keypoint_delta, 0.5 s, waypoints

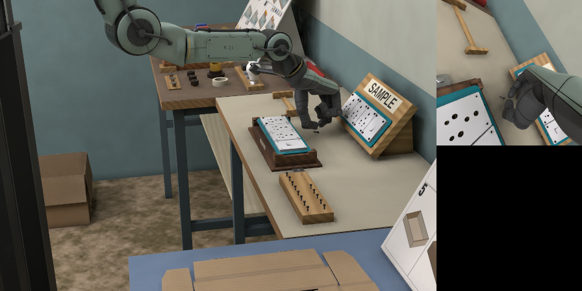R 225 604 1673, 12 98 -16, 80 0 59, 0, tips 22 43 129, 25 69 131, 8 52 89, -14 49 79. Base. Camera 619, -2 36 93, 100 4 0

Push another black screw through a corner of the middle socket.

R484518517540487475534487481t500499500m500500500r500500499 B500500500
